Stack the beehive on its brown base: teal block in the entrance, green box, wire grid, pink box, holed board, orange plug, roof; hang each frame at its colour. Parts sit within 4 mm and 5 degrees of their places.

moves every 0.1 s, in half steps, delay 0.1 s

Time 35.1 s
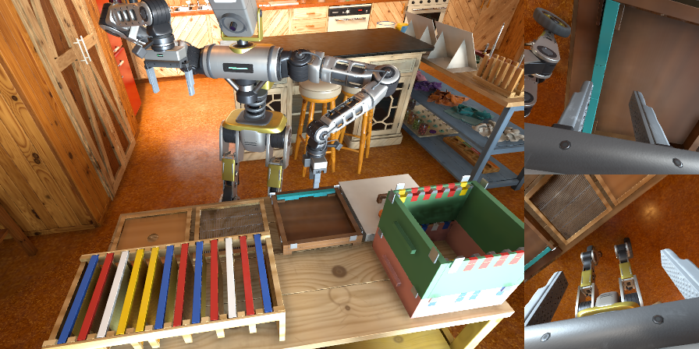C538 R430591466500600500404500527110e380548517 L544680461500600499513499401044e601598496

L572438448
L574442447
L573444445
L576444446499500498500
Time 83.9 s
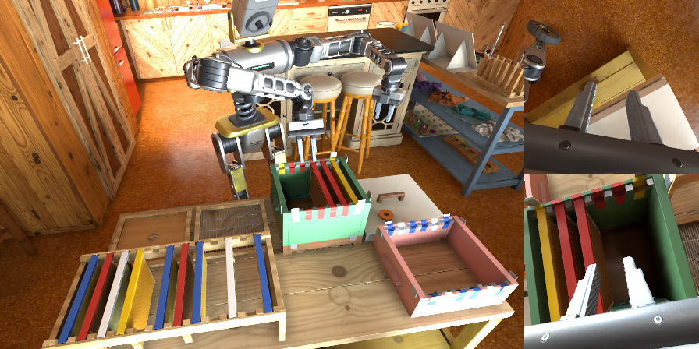C538 R530644442507583445401500488029e466572448 L621653527501600501578500438036e606594598

R414510434e406496482
R414516434e406502488
R414520434e405510492
R416520435e408514498
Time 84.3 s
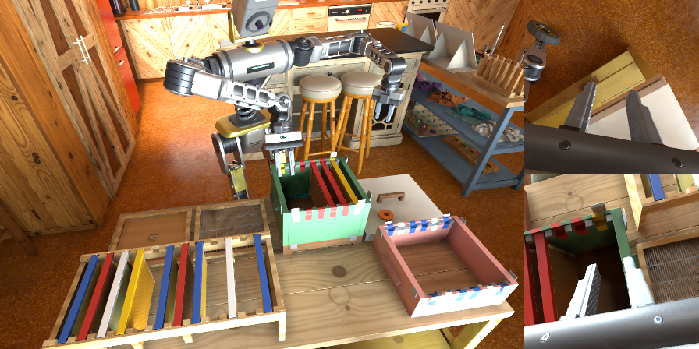C538 R511646427507583445401500488029e445572443 L621653528501600501578500438036e606594598

R416520435e410514504
R414520436
R414520436500500500500e409536513
R414524436
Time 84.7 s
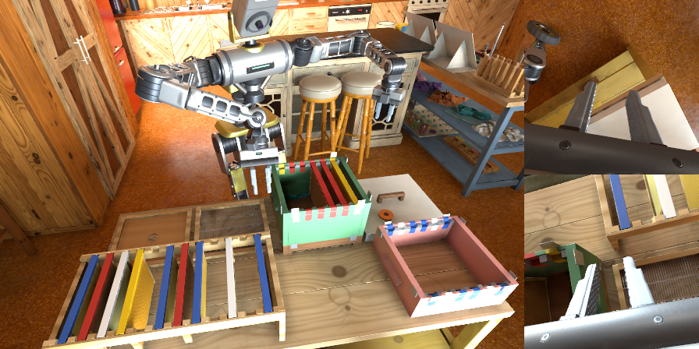C538 R493651413507583445401500488029e425575444 L621653528501600501578500438036e606594598

R414526436
R417526437e430538524
R417528437501500502500
R415528438
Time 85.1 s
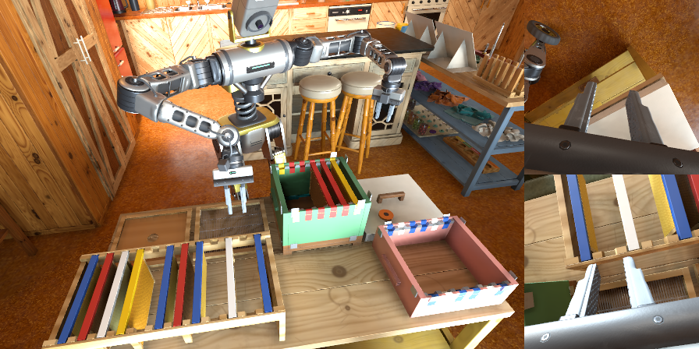C538 R475656399507584445401500488029e408584448 L621653528501600501578500438036e606594598

R415528438
R416530440
R418530439
R418528439
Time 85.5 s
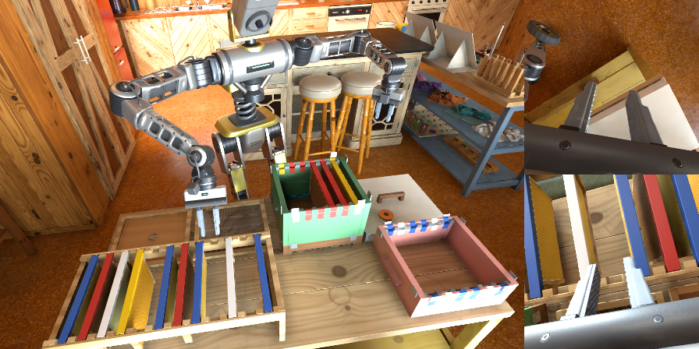C538 R456663385507584446401500488029e399589452 L621653528501600501578500438036e606594597

R421526442
R438520455
R459514470
R480506486
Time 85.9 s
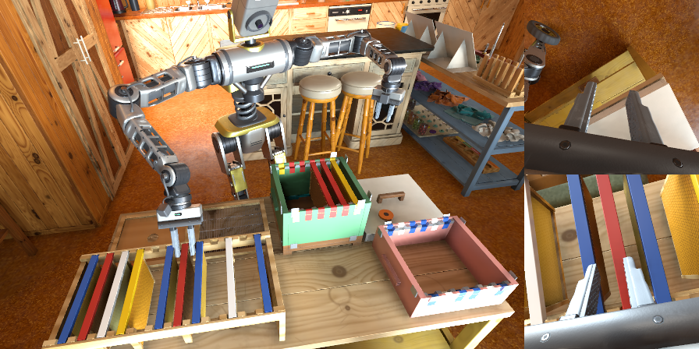C538 R441668373507584446401500488029e396592454 L621653527501600501578500438036e606594597

hold
hold
hold
R502518499
R502536499
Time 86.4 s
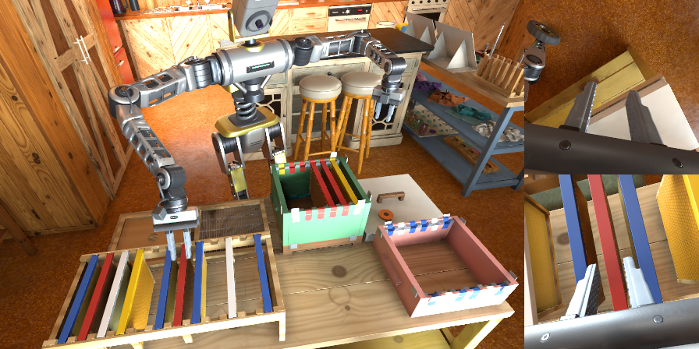C538 R440669372507584446401500488029e396592454 L621653528501600501578500438036e606594597

R502544499
R502538499
R500522500
hold
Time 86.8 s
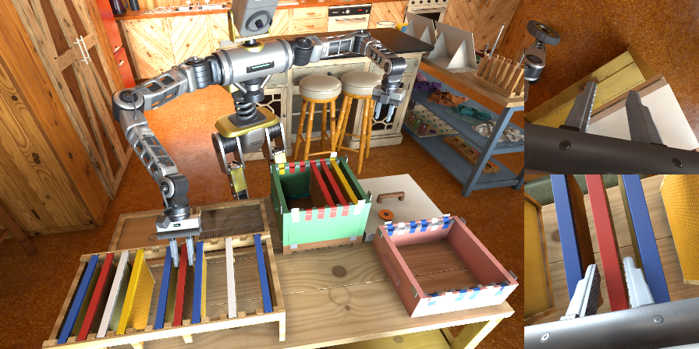C538 R440677372506584446401500488029e399595452 L621653528501600501578500438036e606594597

hold
R500500500500500500471
hold
hold
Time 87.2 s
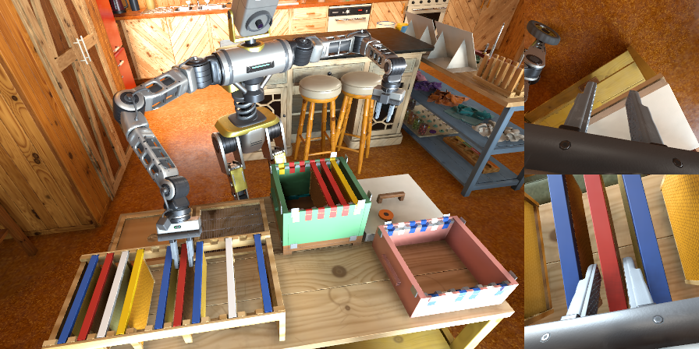C538 R440678372507584445401500488017e399596452 L621653528501600501578500438036e606594597

hold
R500498500
R500480500
R500454500
R502424499
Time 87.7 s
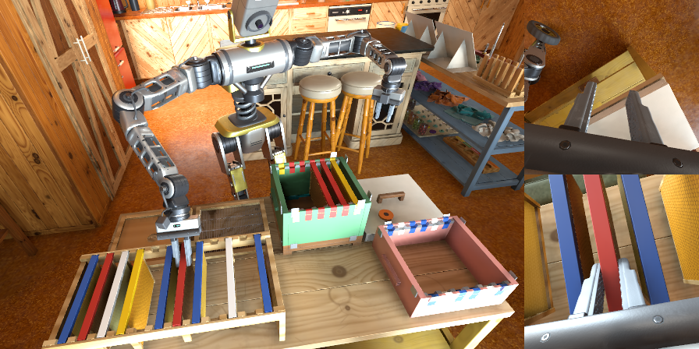C538 R440675372506584446401500488018e399595452 L621653527501600501578500438036e606594597

R500404500
R500392500
R502390499e483470517
R505392502
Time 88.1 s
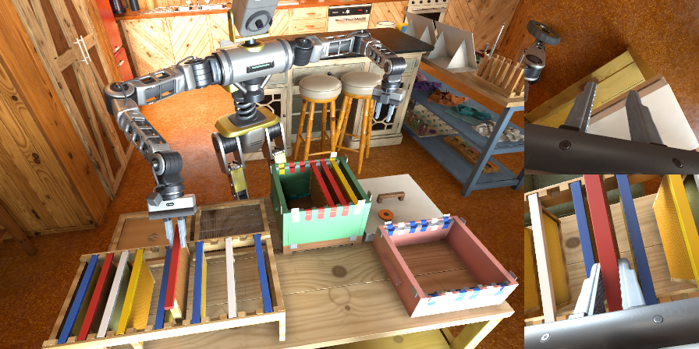C538 R440654372507584446401500488018e393590456 L621653528501600501578500438036e606594597

R514398510
R536416527
R558434547
R574452560
